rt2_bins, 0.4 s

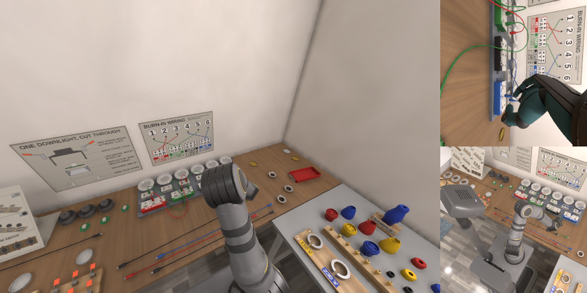R 482 -193 116, 35 -53 -78, 89 45 9, 11, tips 15 23 91, 14 56 91, 5 37 62. Base. Camera 20 122 756, 75 -34 -57, -42 -91 0

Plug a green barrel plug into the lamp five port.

0 106 89 97 135 143 72 221 128 128 128 128 128 128 128 128 128 128 128 128
